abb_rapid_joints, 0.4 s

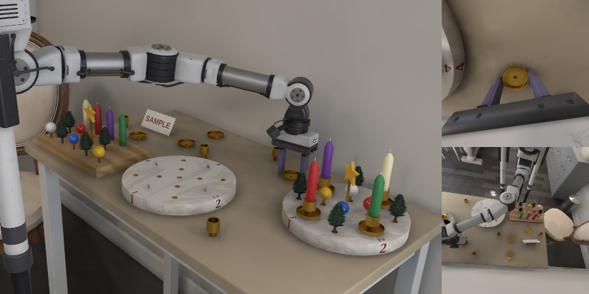R joints 19 88 97 50 87 83 112, 733 -473 14, 0 -1 -100, 0 100 -1, 52. Torso joints 615. Base. Camera -397 -1040 575, 76 54 -37, 59 -80 5
MoveAbsJ [18.8,87.8,96.8,49.9,87.2,82.5,111.5], vmax, fine, tool0;
g_MoveTo 52.4;
Set_torso [615.4];
Set_base [0.0,0.0,0.0];

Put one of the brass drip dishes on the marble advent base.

MoveAbsJ [18.0,88.8,96.5,51.8,86.9,83.3,110.5], vmax, fine, tool0;
g_MoveTo 42.4;
Set_base [-0.1,-0.1,0.0];
